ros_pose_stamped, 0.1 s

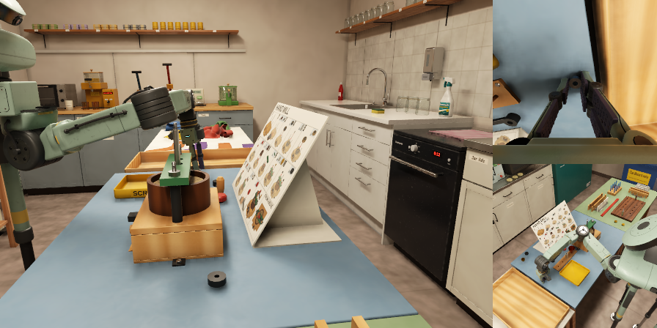R 684 201 23, 13 -6 -99, 39 92 0, 20. Base. Camera 545 -1021 337, 25 94 -25, 96 -26 -1
pose: {position: {x: 0.6844, y: 0.2009, z: 0.0232}, orientation: {x: 0.198, y: 0.978, z: -0.016, w: 0.069}}
gripper: {position: 0.0196}
base: {forward: 0.0000, left: 0.0000, turn_left: 0.000}

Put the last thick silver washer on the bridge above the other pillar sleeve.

pose: {position: {x: 0.6803, y: 0.1793, z: 0.0547}, orientation: {x: 0.196, y: 0.978, z: -0.015, w: 0.070}}
gripper: {position: 0.0139}
